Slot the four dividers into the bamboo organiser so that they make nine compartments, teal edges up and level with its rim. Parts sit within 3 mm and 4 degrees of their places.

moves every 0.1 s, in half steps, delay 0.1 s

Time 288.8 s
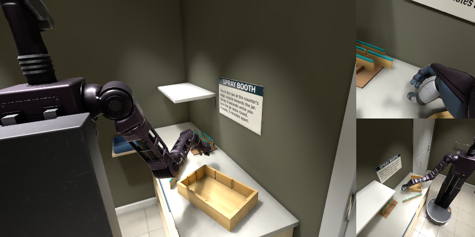C521 R524641486495592539599500515017t512525604i520554605m505554605r492533556l482533550e480600400

R519502507508558500500
R514502506506546498500
R508502504504532499500
R501500502502516499500
hold
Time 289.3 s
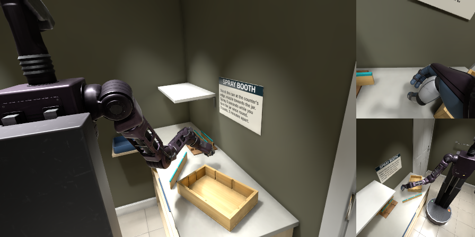C521 R529642488513589543596500471017t512525604i520554605m505554605r492533556l482533550e474598412

hold
B500501500
B500508500
B499522501
B497537502
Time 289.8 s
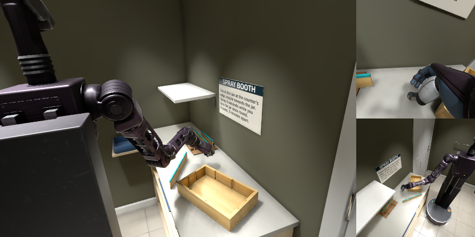C521 R528643488513589543595501469017t512525604i520554605m505554605r492533556l482533550e472597413

R488492495501500497500 B496549503
B496555503
B496557503
B497552503
B497543502
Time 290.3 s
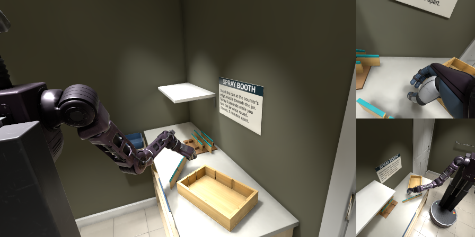C521 R501642480514589543595500470017t512525604i520554605m505554605r492533556l482533550e447598405

B498531501
B499516501
hold
hold
hold
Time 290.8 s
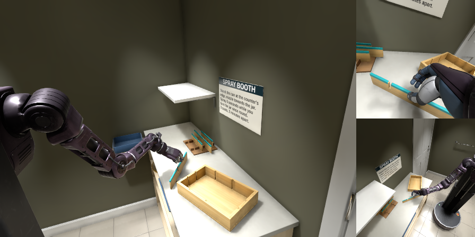C521 R487642476514589543596500471017t512525604i520554605m505554605r492533556l482533550e433597401

hold
hold
hold
hold
hold
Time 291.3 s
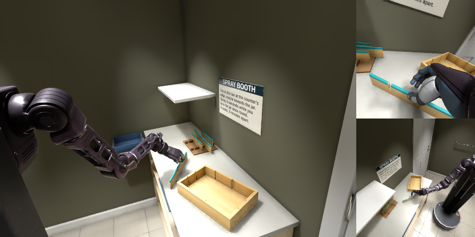C521 R488642476513589543596500471017t512525604i520554605m505554605r492533556l482533550e433597400

hold
hold
R496514495
R498530492
R498540492
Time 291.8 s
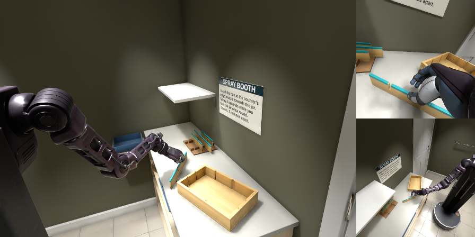C521 R488643476513589543596500471017t512525604i520554605m505554605r492533556l482533550e433597400

R499538496t501504500i500496500m500496500
R497530499
R497520499t500504500i500496500
R497512499t500504500i500496500m500496500
Rt500504500i500496500
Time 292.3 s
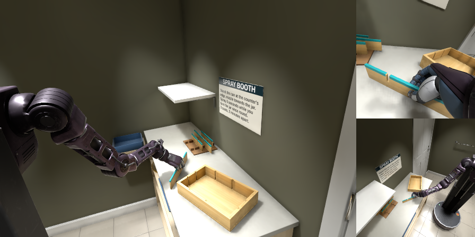C521 R488652475513589543596500471009t513529604i520550605m505550605r492533556l482533550e433597401

R499502498t500504500i500495500m500496500
Rt500504500i500501500m500498500
Rt500504498i499498499m500499499r500501500
Rt501510496i498495498m500497498r500500498l500500498
Rt502514494i498492497m500494497
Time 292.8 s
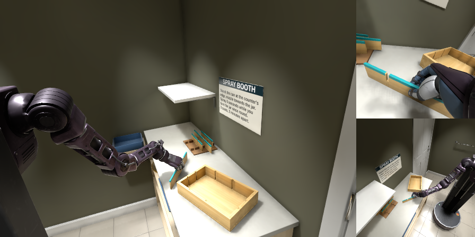C521 R488653475513589543596500471004t513532605i520548605m505548605r492534555l482533550e434597402

R497488499r499500498
R497468499r500500498l501500498
R500438500t501509497i499495498m499496498r500500498
R497412499r500500498l501500498
R500406494500498500500t501510496r500500498l500500498
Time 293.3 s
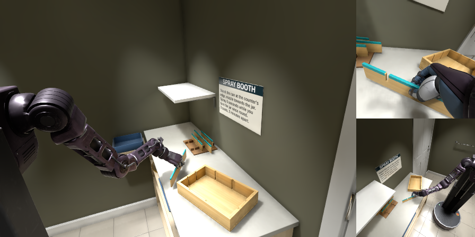C521 R488647475513589543596500470002t513533604i520547605m506547605r492534552l483533547e433598400

R506422486500492500500t501512496i499494498m500495498r500500498l500500498e498506486
R518446471497482499500t501513495i499493498m500494498r500500498e504512472
R531472451497472499500r500501498l500501499
R539486436499466498500m499494497l500501499
R546492425499464498500
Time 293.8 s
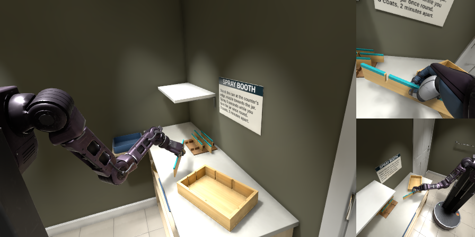C521 R491630470508590543598500482002t512533604i520547605m506547605r492534549l482533544e434600393

R547494423499464498500
R545494423499462498500t502513495r499501499l500501499
R545496423499462498500e566480400
R545498423499464498500e567470400
R547498423499464498500e565460405
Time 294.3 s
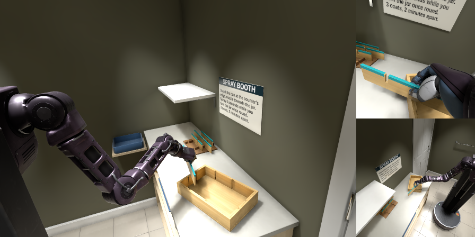C521 R503629450495590543599498515002t512533604i520546605m505547605r492535548l482535543e448600368

R545500423499462498500
R546500425500462500500
R544502426500464500500
R544504426499464498500
R540506431499464498500
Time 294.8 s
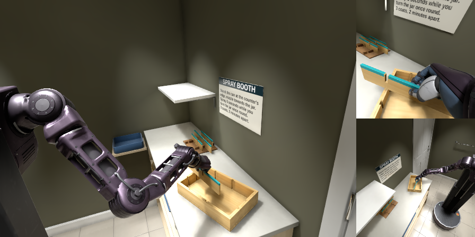C521 R515629430483590539588497547002t512533604i520547605m505547605r491535548l482535543e464587346

R533506446499468498500
R522506464500478500500
R509506482500486500500
R502506493
R497506499
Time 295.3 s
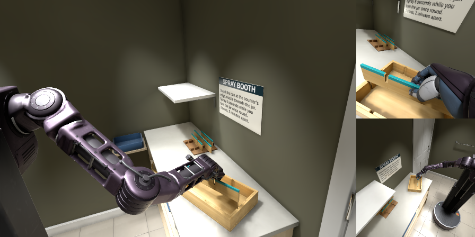C521 R523631417475591534575496566002t512533604i520547605m505547605r491535548l482535543e472576340

R496506501
R496504501
hold
hold
hold
hold
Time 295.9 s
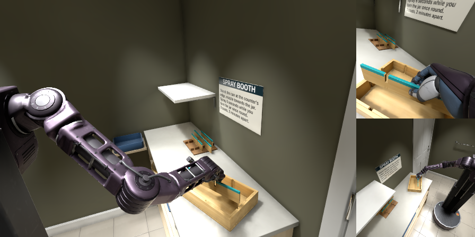C521 R523633417475591534575496567002t512533604i520547605m505547605r491535548l482535543e472577340

hold
R497498503
hold
hold
R497498503
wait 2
R496498501502498499500e492514507
Re474536518
R496498501e461554531
Re458556540
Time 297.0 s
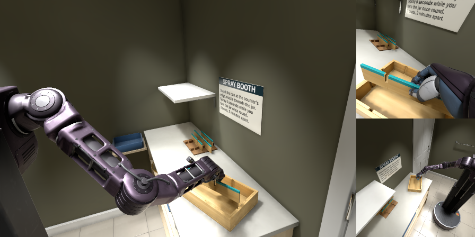C521 R523633417474590534574495567002t512533604i520546605m505547605r491535548l482535543e470580342

Re460552548
Re462546554
Re464540561
Re472532559
hold
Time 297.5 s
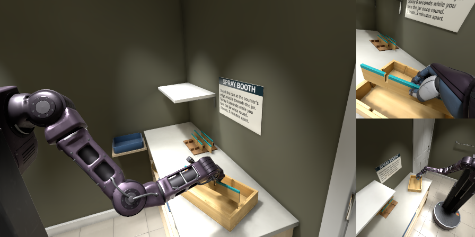C521 R523632418475590534574495567002t512533604i520547605m505547605r491535548l482535543e459593354

R498498501497500499500
hold
hold
hold
R497504499504508499500
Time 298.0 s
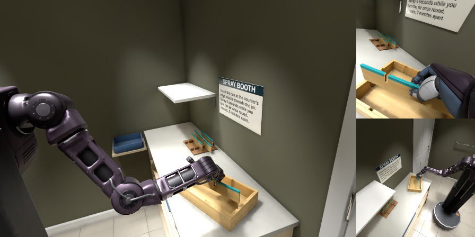C521 R523633417475591534574496567002t512533604i520547605m505547605r491535548l482535543e457595358

R499510496506514500500
R497510497506510500500
R498506501
Rt502512496i498493497m500493497r500501499
R497502503
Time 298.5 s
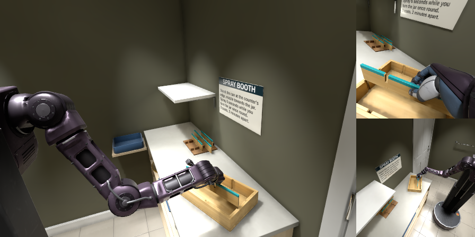C521 R523635417477589538578493562002t512533604i520547605m505547605r491535548l482535543e455597358

R496502501
hold
hold
hold
R496500501498500501500
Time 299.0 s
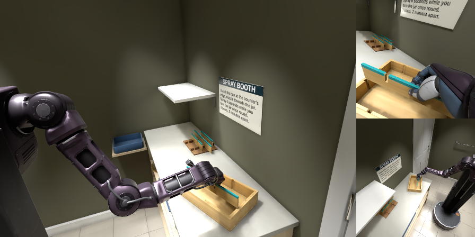C521 R523635417477589538578493562002t512532604i519546605m506546605r491536547l482535543e455597358

R497504503496498501500
R497506503
R498508501498500501500
R498508501
R498510501
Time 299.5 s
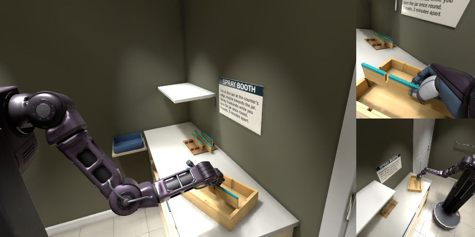C521 R523637417476590537578495563002t512532604i519546605m506546605r491536547l482535543e455596358

R498514501
R498514501
R498510501
hold
Rt503514494i500495498m499495497
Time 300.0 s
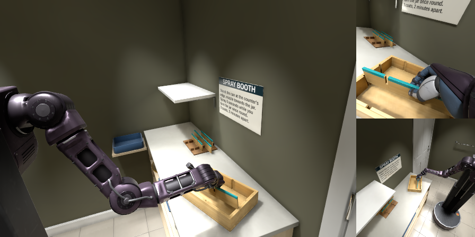C521 R523640417477590536578495563002t512531605i519546605m506546605r492536547l482535542e455596359

hold
hold
R498488501
R497478499
R497470499
R496468501
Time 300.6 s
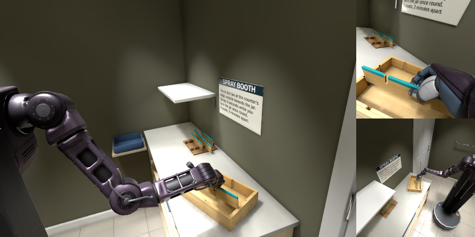C521 R523638417476590536578495563002t513532604i520546605m505546604r492536547l482535543e455596359

R496470501
R498474501
R498482501e502498506
R498488501
hold
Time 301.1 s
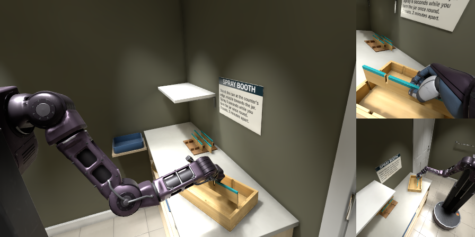C521 R523631417476590536578495563002t513532604i520546605m505546604r492536547l482535543e456596357

hold
hold
R499506503506496505500
R499514504512494505500
R499516503509494503500t501513495
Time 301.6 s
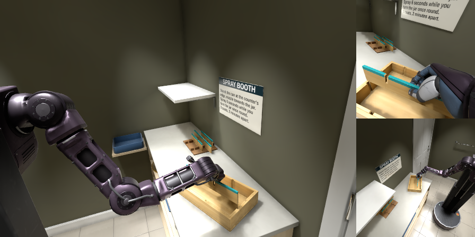C521 R523632417474589538577495564002t513532604i520546605m505546604r492536547l482535543e456596358

R498514501
R498510501500500500500
R498506501
hold
hold
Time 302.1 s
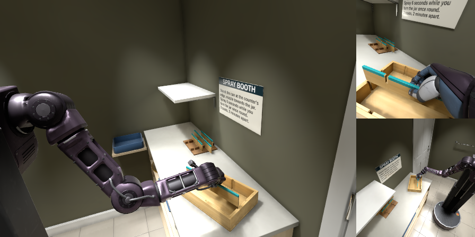C521 R523635418472587541576494565002t513532604i520546605m505546604r492536547l482535543e457595359

hold
R496500501
R496500499498502501500
R496502499
R498504501
R498506501
R498506501
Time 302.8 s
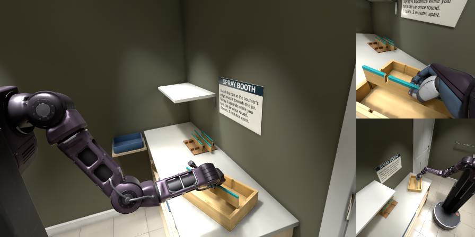C521 R523636417472587540576495564002t513532604i520546605m505546604r492536547l482535543e457595359

R496510501
R496512501
R498514501
R498512501500500500500
hold
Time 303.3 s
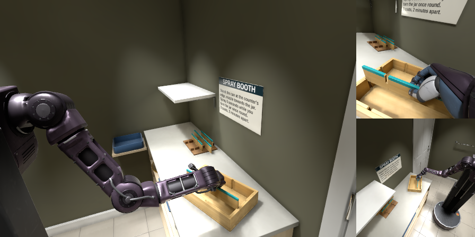C521 R523639417472587540576495564002t513532604i520546605m505546604r492536547l482535543e457595360

hold
hold
R496512501
R498528501
R499534503499500503500
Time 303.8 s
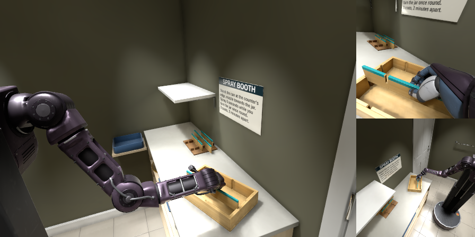C521 R523642417472587540576495564002t513532604i520546605m505546604r492536547l482535543e457596361

R499534503
R498528501
R496522499
R496514501
R498508501t501508498i499497499m500496498
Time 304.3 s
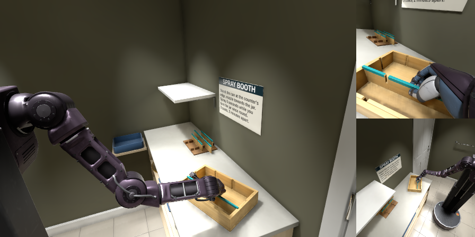C521 R523649418471587540576496564002t513532604i520546605m505546604r492536547l482535543e458595363

R498504501t500503499i500499499m500499499
Rt500499500i500501500m500501500
Rt500497500i500503500m500503500
Rt500496500i500505500m500505500
hold
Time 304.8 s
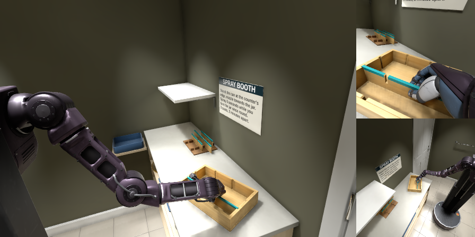C521 R523650418471587540576496564007t513529604i520548605m505548604r492536547l482535543e459594364

hold
hold
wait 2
R496478501
R494458502499500498500
R492448509494500494500t500499500i500501500m500501500r500500501l500500501
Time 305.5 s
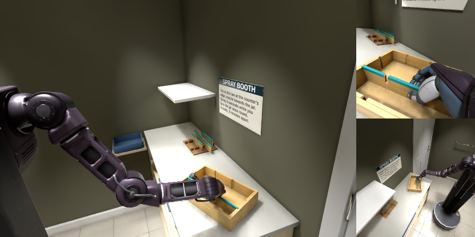C521 R523649418471587539576496564013t513527604i521552605m505552604r492536547l482535543e458595364

R488454514486502490500i500502500r500498505l500499504
R483470526478502484500t500499500r500499504
R475486535473502479500t500499500r500498503l500499502
R473492542470502476500m500501500r500500504l501498503
R473496542470504476500m500501500r500500504l501499503
